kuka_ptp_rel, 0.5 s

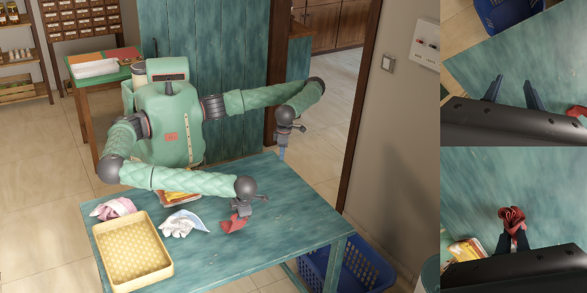R joints 107 26 -103 85 -56 92 -19, 798 -29 99, -33 8 -94, 91 -24 -34, 12. L joints 114 67 -95 125 106 -98 -71, 594 324 161, 0 0 -100, 76 -65 0, 44. Torso joints 449. Base. Camera 1937 -736 1282, -74 40 -54, 48 87 -1

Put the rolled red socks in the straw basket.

R: PTP_REL {A1 0.24, A2 -0.29, A3 -1.49, A4 1.94, A5 -7.95, A6 -4.71, A7 -0.55}
R: GRIP(9.6)
